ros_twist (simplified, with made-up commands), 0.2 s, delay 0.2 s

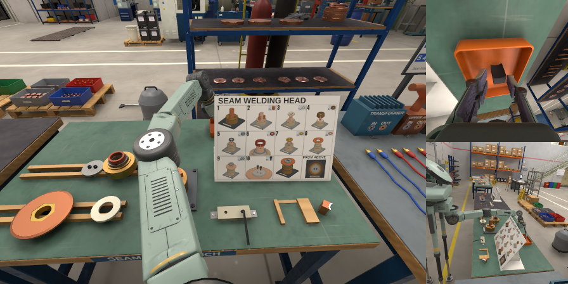R 963 -96 53, 19 -43 -88, 98 3 20, 40. Base. Head -4 40. Camera 241 -5 538, 76 -5 -64, -6 -100 0

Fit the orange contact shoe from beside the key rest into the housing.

twist: {linear: {x: -0.033, y: 0.076, z: 0.179}, angular: {x: 0.00, y: 0.00, z: 0.00}}
gripper: {position: 0.040}
cmd_vel: {linear: {x: 0.000, y: 0.000}, angular: {z: 0.00}}
head: {pan: 0.00, tilt: 0.00}
